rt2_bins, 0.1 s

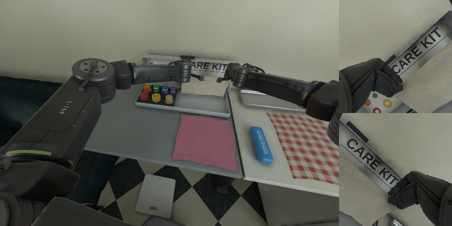R 781 -93 162, 53 4 -85, 84 9 53, 0, tips 14 26 105, 21 37 104, 5 38 105, -9 36 47, -18 35 43. L 761 107 162, 53 5 -85, -84 -9 -53, 0, tips 13 -25 104, 19 -38 104, 5 -37 103, -8 -36 47, -18 -35 43. Base. Head 16 46. Camera 134 22 512, 67 19 -72, 28 -96 0

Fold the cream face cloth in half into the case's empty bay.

0 129 128 128 128 128 128 255 128 128 128 128 128 128 128 128 128 128 128 128 128 128 128 129 128 128 128 128 128 254 128 128 128 128 128 128 128 128 128 128 128 128 128 128 128 128 128 128 128 128
